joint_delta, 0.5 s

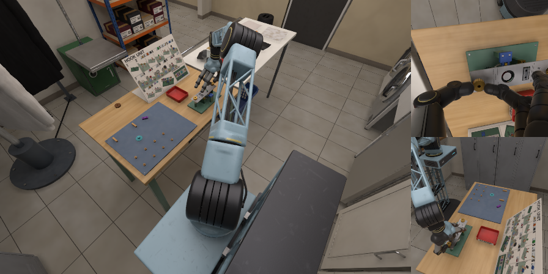R joints 67 64 24 59 -20 65 -124, 564 -696 84, 1 10 -99, 20 98 10, 18, tips 0 -23 158, 30 114 166, 0 19 160, -30 114 166. Torso joints 579. Base. Camera -16 144 863, 36 -47 -81, -80 -60 0

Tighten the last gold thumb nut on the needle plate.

R465455398567616401964484t500504498i500485509m500492496r500485509 B500500500
